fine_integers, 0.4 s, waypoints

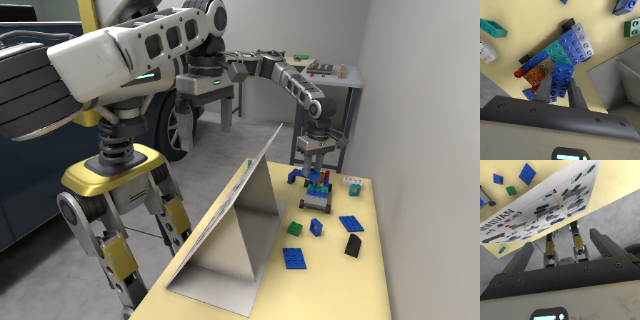R 340 -36 321, 0 0 -100, 0 -100 0, 110. L 447 347 98, 0 0 -100, -53 -85 1, 30. Base. Camera 676 -440 532, -48 75 -45, 84 55 3
33979,-3556,32118,-31411,16,-13,11000,44739,34657,9771,30177,-8566,-39,3036,0,0,0

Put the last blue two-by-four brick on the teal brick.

33979,-3557,32107,-31409,16,0,11000,48470,33300,9528,31434,600,19,1829,10,-7,-1
